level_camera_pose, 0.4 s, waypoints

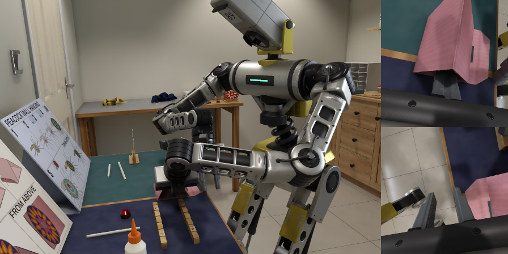R 47 384 854, 12 91 -39, -98 4 -22, 30. L -62 383 818, -14 76 64, 98 0 21, 0. Base. Camera 399, -1 23 97, 100 4 0
R512596463512591461402504478030 L484596455486576564598500521000 B500500500

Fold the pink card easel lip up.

R508596463512591461402504478030 L484598454486576563598499522000
